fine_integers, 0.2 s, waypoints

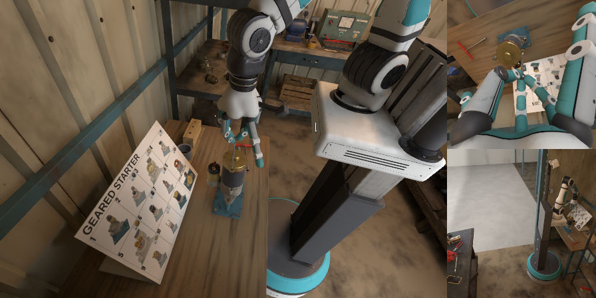R 379 245 1141, -1 -2 -100, 91 42 -2, 6, tips 0 -10 146, 108 -35 134, 7 10 146, -6 8 146, -108 -35 133. Camera 325 665 1498, 14 -70 -70, -96 -27 8
37921,24513,114076,16861,26481,-436,558,0,-1046,14566,10800,-3520,13354,706,960,14627,-625,781,14639,-10801,-3534,13350

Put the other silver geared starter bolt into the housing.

37875,24442,113894,16851,26480,-434,0,0,81,13903,10837,-3534,13386,49,140,14033,21,-44,14050,-10838,-3549,13381
